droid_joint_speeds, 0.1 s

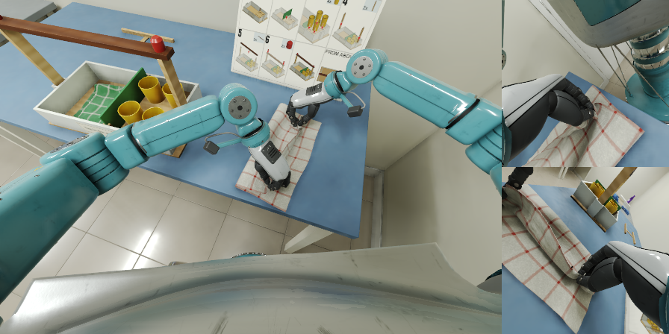R joints 66 45 -66 87 89 -58 -38, 535 -183 29, 0 0 -100, 35 94 0, 0, tips 15 42 123, 21 54 125, 4 53 124. L joints 65 9 -74 91 88 -79 -58, 344 -69 30, 0 0 -100, 67 74 0, 0, tips 15 -42 123, 21 -55 125, 5 -54 124. Torso joints 279. Base. Camera 144 -5 495, 47 -4 -88, -8 -100 0

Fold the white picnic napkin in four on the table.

[0.00, 0.00, 0.00, 0.00, 0.00, 0.00, 0.00, 0.99, 0.000, 0.000, 0.000, 0.000, 0.000, 0.000, 0.000, 0.000, 0.000, 0.00, 0.00, 0.00, 0.00, 0.00, 0.00, 0.00, 1.00, 0.000, 0.000, 0.000, 0.000, 0.000, 0.000, 0.000, 0.000, 0.000, 0.000, 0.000, 0.000, 0.00]
